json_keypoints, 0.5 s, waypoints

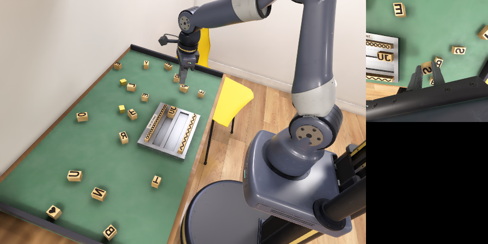R 488 -169 96, 0 0 -100, 44 -90 0, 23. Base. Camera 351 536 627, 9 -68 -73, -94 -29 15
{"arm": {"points": [488.2, -168.3, 215.8, 478.8, -149.5, 95.7, 497.9, -188.1, 95.9]}, "base": [0.0, 0.0, 0.000]}

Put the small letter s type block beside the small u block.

{"arm": {"points": [479.2, -41.3, 200.6, 462.3, -37.8, 80.6, 495.6, -44.9, 80.5]}}
